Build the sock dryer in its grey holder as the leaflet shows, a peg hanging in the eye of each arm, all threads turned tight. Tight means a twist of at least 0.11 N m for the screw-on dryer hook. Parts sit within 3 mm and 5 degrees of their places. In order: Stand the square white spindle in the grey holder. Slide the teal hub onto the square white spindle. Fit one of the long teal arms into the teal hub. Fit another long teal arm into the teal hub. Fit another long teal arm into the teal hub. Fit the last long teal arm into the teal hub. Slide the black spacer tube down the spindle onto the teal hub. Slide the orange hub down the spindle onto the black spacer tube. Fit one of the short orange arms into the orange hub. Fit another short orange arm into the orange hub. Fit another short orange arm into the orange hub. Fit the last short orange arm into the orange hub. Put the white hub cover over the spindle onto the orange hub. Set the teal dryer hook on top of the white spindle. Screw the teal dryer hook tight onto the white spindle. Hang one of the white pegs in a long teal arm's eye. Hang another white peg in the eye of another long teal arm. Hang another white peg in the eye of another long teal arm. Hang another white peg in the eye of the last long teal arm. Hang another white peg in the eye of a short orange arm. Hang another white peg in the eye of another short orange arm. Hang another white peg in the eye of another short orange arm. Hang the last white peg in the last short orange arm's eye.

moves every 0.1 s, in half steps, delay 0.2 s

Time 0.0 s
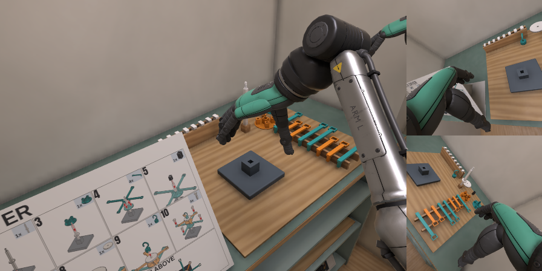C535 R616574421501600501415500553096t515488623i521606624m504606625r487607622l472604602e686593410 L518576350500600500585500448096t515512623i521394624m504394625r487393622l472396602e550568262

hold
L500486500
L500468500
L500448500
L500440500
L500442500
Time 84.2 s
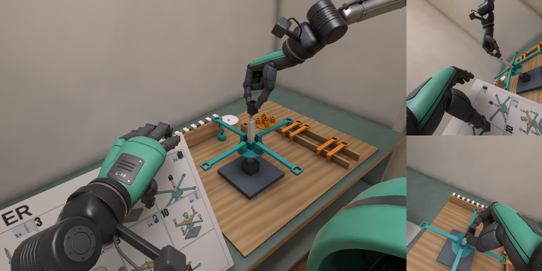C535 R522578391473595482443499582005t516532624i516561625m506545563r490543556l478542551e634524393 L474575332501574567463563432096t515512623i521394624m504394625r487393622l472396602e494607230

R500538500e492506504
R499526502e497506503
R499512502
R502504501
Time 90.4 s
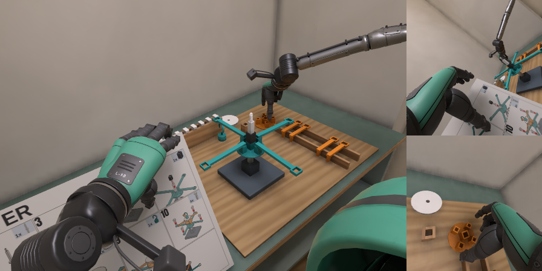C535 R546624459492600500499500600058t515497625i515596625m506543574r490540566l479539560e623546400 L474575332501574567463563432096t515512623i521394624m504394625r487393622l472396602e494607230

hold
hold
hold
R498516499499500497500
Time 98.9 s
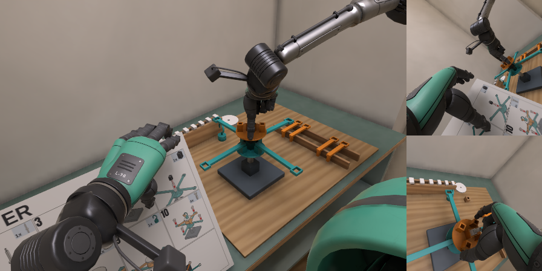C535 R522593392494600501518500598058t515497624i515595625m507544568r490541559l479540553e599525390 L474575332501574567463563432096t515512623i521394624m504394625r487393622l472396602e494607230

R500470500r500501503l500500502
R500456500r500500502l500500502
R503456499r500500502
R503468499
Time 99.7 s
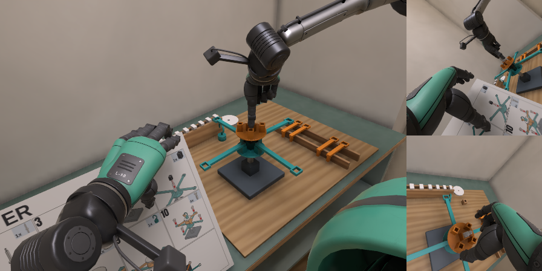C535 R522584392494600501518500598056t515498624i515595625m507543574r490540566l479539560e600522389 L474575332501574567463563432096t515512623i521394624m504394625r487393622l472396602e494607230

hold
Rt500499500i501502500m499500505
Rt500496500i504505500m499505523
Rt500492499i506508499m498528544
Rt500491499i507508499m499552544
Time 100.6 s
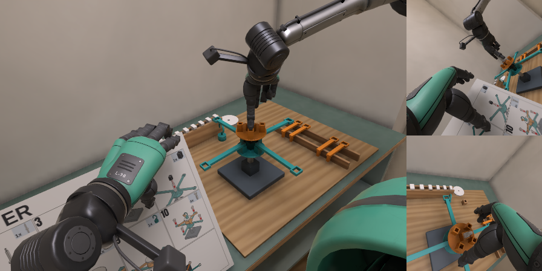C535 R522584392494600501518500598096t515488623i523606624m505597626r490540566l478539560e600522389 L474575332501574567463563432096t515512623i521394624m504394625r487393622l472396602e494607230

hold
R510492501500486500500t500507502i500498501m500497500
R520486504502470501500t500513501i500492501m500491499
R531492508502450501500t500515501i500488501m500488500e576496518
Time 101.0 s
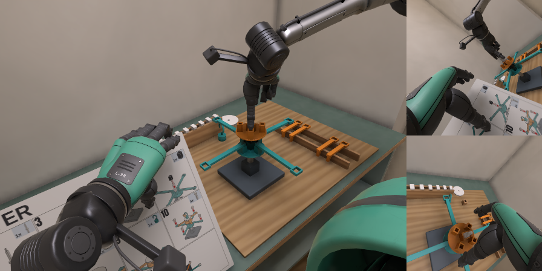C535 R522584392494600501515500599096t515489623i523605624m506606626r490540566l478539560e602522389 L474575332501574567463563432096t515512623i521394624m504394625r487393622l472396602e494607230

R539506508502434501500t500511500i500490500m500489500e598508522
R545514510502426501500t500510499m500488500e612522523
R545516510502424501500t500512500i500494499m500488500e618534518
R545518510502424501500t500514500i500490500m500488500e619538508
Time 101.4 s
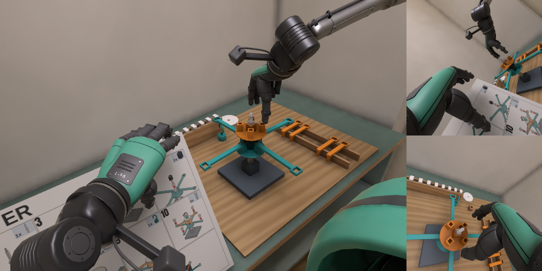C535 R529584393494600500474498597072t515505624i523592626m506592625r490540566l478539560e620523393 L474575332501574567463563432096t515512623i521394624m504394625r487393622l472396602e495607230

R543518511502424501500t500513500i500489500m500488500
R543516511502424501500t500510500i500489500m500488500
R545516512502424501500t500509500i500489500m500488500
R545518510500424500500t500508500i500488500m500488500
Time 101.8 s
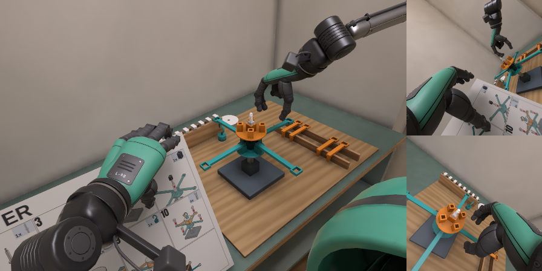C535 R538588395494600499429497570043t515520624i523581626m506576625r490540566l478539560e642532394 L474575332501574567463563432096t515512623i521394624m504394625r487393622l472396602e495607230

R545520512500424500500t500508500i500488500m500494500
R542520513502424501500t500503500i500494500m500494500
R542520513502424501500t500503500i500494500
R543520511502424501500t500502499i500498499m500497499e520522489
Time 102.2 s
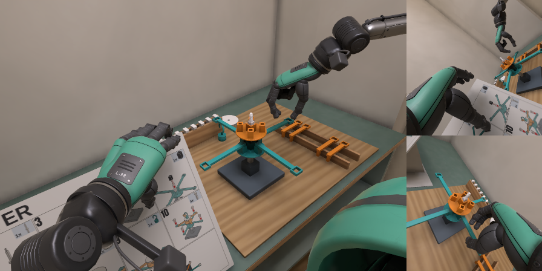C535 R547592397496600497403497524022t515529624i523567626m506566626r490540566l478539560e657541390 L474575332501574567463563432096t515512623i521394624m504394625r487393622l472396602e495607230

R545520512502422501500t501510497i500494498m500495498r500500498l501500498e509516497
R545522512499422502500t500502499i500498499m500498499r500499500l501500500
R545524510498422499500t501507498i500495499m500496499r500500498l500500499
R547526510498422499500t501511497i499493499m500494498r500500497l500500497
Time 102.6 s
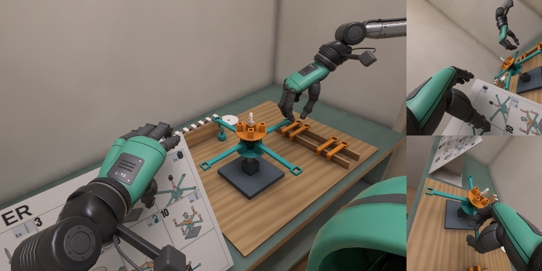C535 R555596399496600496404495472011t516535623i523562624m506561624r490540565l479539559e660545389 L474575332501574567463563432096t515512623i521394624m504394625r487393622l472396602e495607229

R547526510499422502500t501515495i499492498m499493497l500500497
R549528511497422501500t499492503i501504502m500505502r500500502l500500501e467504517
R550528509498422499500i501507502r500500502l500500502
R549528511498422499500r500500502
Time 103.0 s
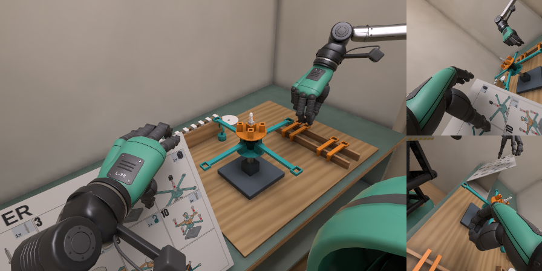C535 R565601401497600494432493427000t516544620i523557624m506556622r490540563l479539557e655548392 L474575332501574567463563432096t515512623i521394624m504394625r487393622l472396602e495607230

R547530510498422499500r500500501l500500501
R547528510498422499500e459506517
R550528509501422498500r500500501e462498513
R550528509501422498500
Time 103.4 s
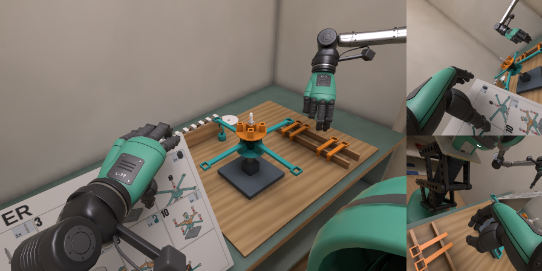C535 R576608404500600491484491402018t515530625i524563625m506563626r490540566l478539559e648549395 L474575332501574567463563432096t515512623i521394624m504394625r487393622l472396602e495607229

R547528510501420498500
R541528509498420499500
R535526509500422500500
R527536506501442498500e479504506
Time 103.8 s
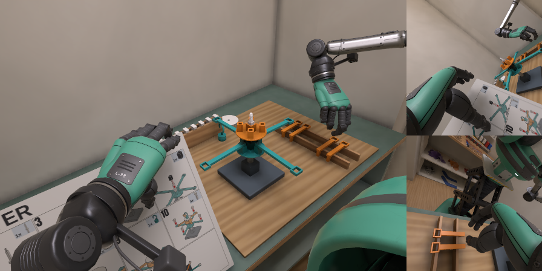C535 R584613406503600492531491405018t515530625i524563625m506563626r490540566l478539559e643550397 L474575332501574567463563432096t515512623i521394624m504394625r487393622l472396602e495607229

R522546505501466496500
R514540502501484496500
R506524500501492498500
R502510501
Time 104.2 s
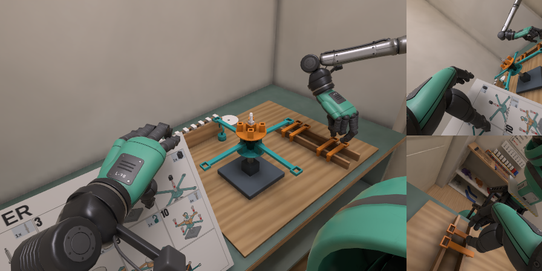C535 R589621407505600493556491418018t515530625i524563625m506563626r490540566l478539559e640552398 L474575332501574567463563432096t515512623i521394624m504394625r487393622l472396602e495607229

R500504500500498500500
hold
hold
R500500500
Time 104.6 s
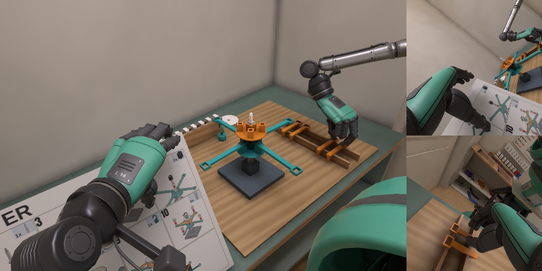C535 R589622407506600493558491419018t515530625i524563625m506563626r490540566l478539559e640553398 L474575332501574567463563432096t515512623i521394624m504394625r487393622l472396602e495607230

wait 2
R501516498502498501500
R502532494
R504538495501498498500
R503530497
R500518500
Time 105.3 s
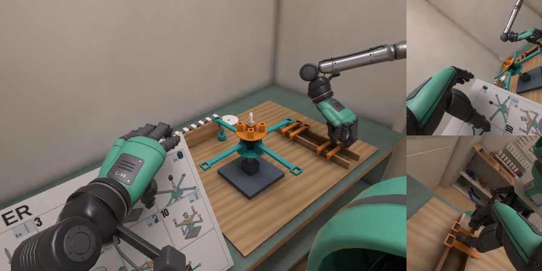C535 R589626406506600493559491419018t515530625i524563625m506563626r490540566l478539559e639555398 L474575332501574567463563432096t515512623i521394624m504394625r487393622l472396602e495607229

hold
R500500500
hold
hold
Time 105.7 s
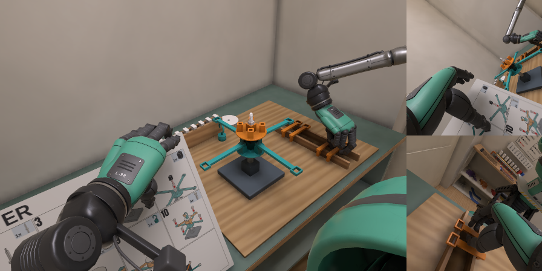C535 R589630406506600493559491420018t515530625i524563625m506563626r490540566l478539559e639556398 L474575332501574567463563432096t515512623i521394624m504394625r487393622l472396602e495607229

Rt500507500i500495500m500494500
hold
Rt500507500i500495500m500494500
Rt500502499i500495500m500499499
Rt501511496i499496498m500495497r500500499
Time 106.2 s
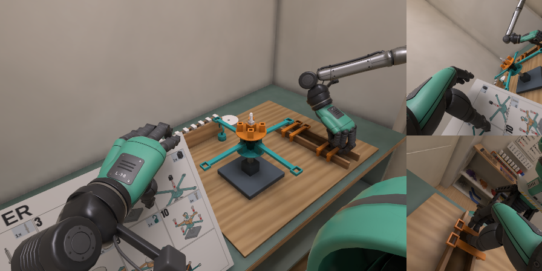C535 R589629406506600493559491420010t515534625i524560626m506559626r490540566l478539559e639556398 L474575332501574567463563432096t515512623i521394624m504394625r487393622l472396602e495607229

Rt502520492i498492496m499491495r500500497l501500497
Rt503528488i498489495m499487494
Rt503526489r500500497
R500488500r500500497l501500498
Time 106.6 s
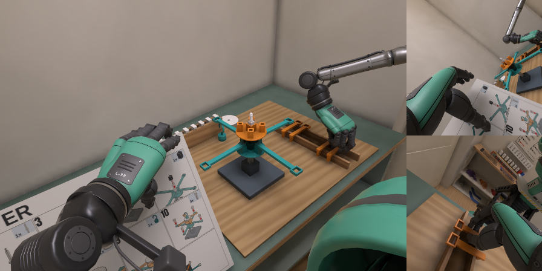C535 R589629406506600493559491420007t515536624i523559625m506558625r490540564l479539558e639556398 L474575332501574567463563432096t515512623i521394624m504394625r487393622l472396602e495607229

R500468500l501500498
R500448500r500500497l500500498e511476497
R501438498500504500500r500500497l500500498e511472497
R493432496500512500500
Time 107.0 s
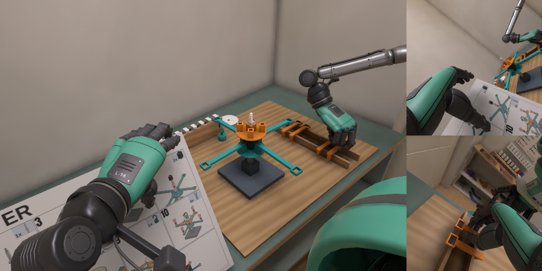C535 R589626406506600493559491420006t515537624i524558625m506558625r490540561l479539555e640553398 L474575332501574567463563432096t515512623i521394624m504394625r487393622l472396602e495607230

R483426493500524500500r500501498l500501498
R465426485500540500500
R445430474499558502500
R429436467499572502500r499501499l500501499e505482497
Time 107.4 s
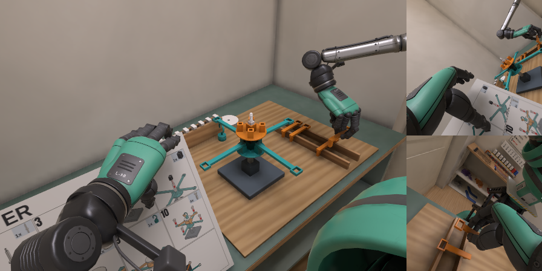C535 R587612405505600493549492413006t515537624i524558625m506558625r491540558l479540553e642549397 L474575332501574567463563432096t515512623i521394624m504394625r487393622l472396602e495607230

R423438465499576502500e508480496
R421438465497578501500e508480496
R421438463497578501500i497488495r500501499l500501499
R423444464499578502500
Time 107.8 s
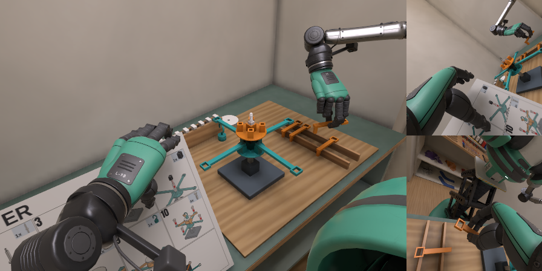C535 R573599399501600492504492400006t515537624i524558625m506558625r490541557l478541552e643545397 L474575332501574567463563432096t515512623i521394624m504394625r487393622l472396602e494607230

R423450464501576503500
R421458463501576503500e517482493
R420464462499578504500e511478491
R418470462501578504500e507470492
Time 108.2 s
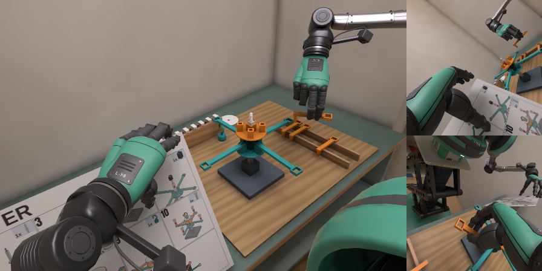C535 R557588391497600493453493412006t515537624i524558625m506558625r490542556l478542551e646542395 L474575332501574567463563432096t515512623i521394624m504394625r487393622l472396602e495607230

R420478462501578504500
R418484462501576503500
R418490460501576503500
R420492460501574503500e453428490
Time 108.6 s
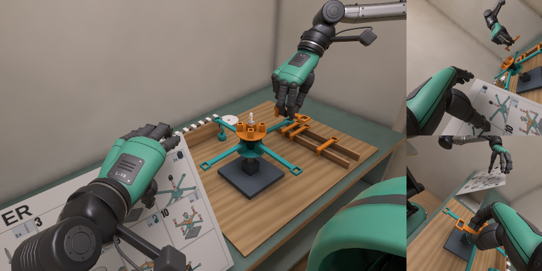C535 R541583384494600496415493448006t515537624i524558625m506558625r490542556l478542551e645536394 L474575332501574567463563432096t515512623i521394624m504394625r487393622l472396602e495607230

R422492461503572503500e438406478
R431496466503564505500
R446502473503550505500
R464510480501534503500
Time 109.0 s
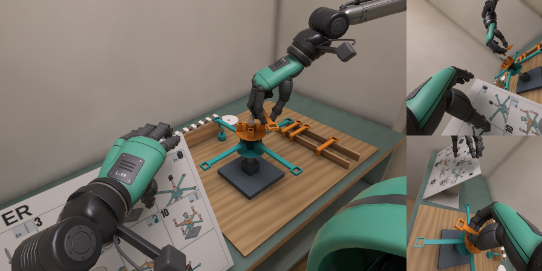C535 R525581377493600500400493496006t515537624i524558625m506558625r490542556l478542551e633520391 L474575332501574567463563432096t515512623i521394624m504394625r487393622l472396602e494607230

R482514492502518501500
R494514498
R502510501
R502506501
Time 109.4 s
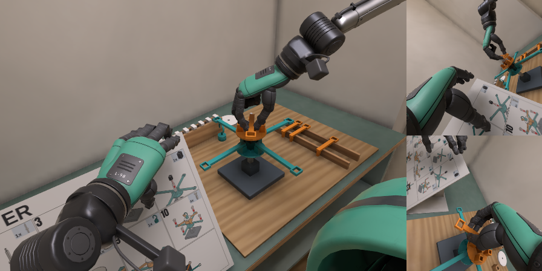C535 R519583374492600503402492517006t515537624i524558625m506558625r490542556l478542551e626514388 L474575332501574567463563432096t515512623i521394624m504394625r487393622l472396602e495607230

hold
hold
hold
R498500499499500497500
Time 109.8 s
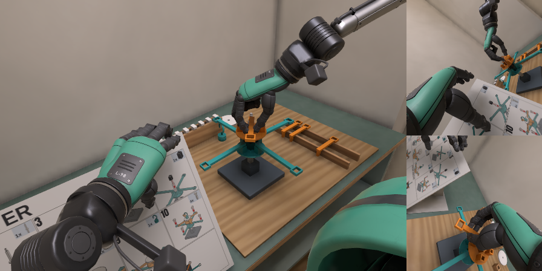C535 R519584374492600503402491517006t515537624i524558625m506558625r490542556l478542551e626515389 L474575332501574567463563432096t515512623i521394624m504394625r487393622l472396602e495607230

R496502499495498494500
R496504499
R497506501e494496498
R500508500
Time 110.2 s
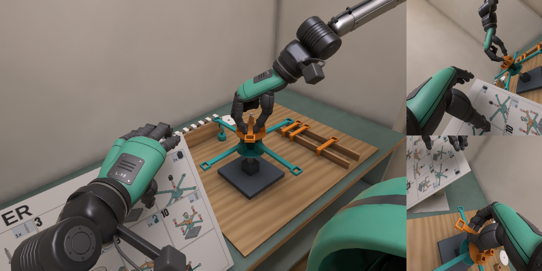C535 R518585373494600501401494516006t515537624i524558625m506558625r490542556l478542551e625515389 L474575332501574567463563432096t515512623i521394624m504394625r487393622l472396602e495607230

R500510500
R501510498
R502506501
hold
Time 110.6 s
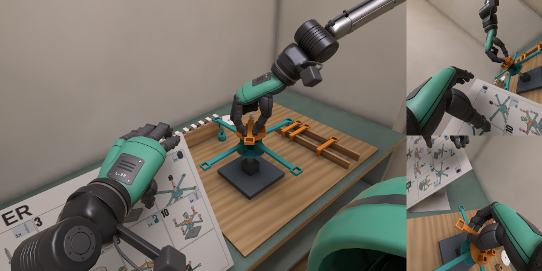C535 R518587374494600501401494516006t515537624i524558625m506558625r490542556l478542551e624515389 L474575332501574567463563432096t515512623i521394624m504394625r487393622l472396602e495607229

hold
R500500500
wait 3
R501510498500498500500
R503518499
